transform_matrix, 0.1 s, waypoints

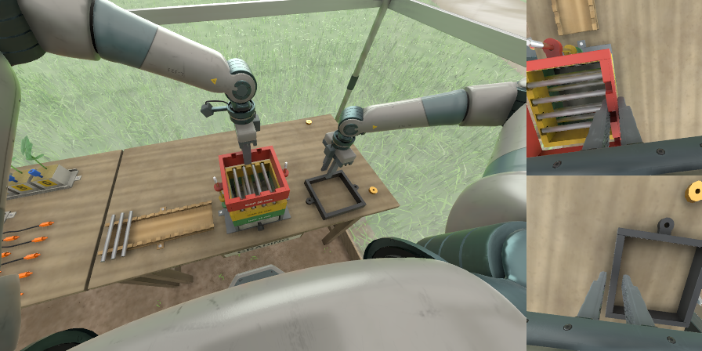R 478 -386 57, 0 -1 -100, -100 -5 0, 28. L 513 -62 199, -1 1 -100, 100 0 -1, 14. Base. Camera 126 -21 658, 55 -14 -82, -25 -97 0
right matrix: 0.050 -0.999 0.000 0.478 -0.999 -0.050 -0.005 -0.386 0.005 0.000 -1.000 0.057; gripper: 0.028
left matrix: -0.003 1.000 -0.005 0.513 1.000 0.003 0.006 -0.062 0.006 -0.005 -1.000 0.199; gripper: 0.014
base: 0.000 0.000 0.000

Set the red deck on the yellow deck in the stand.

left matrix: 0.004 1.000 0.001 0.513 1.000 -0.004 0.000 -0.063 0.000 0.001 -1.000 0.178; gripper: 0.000
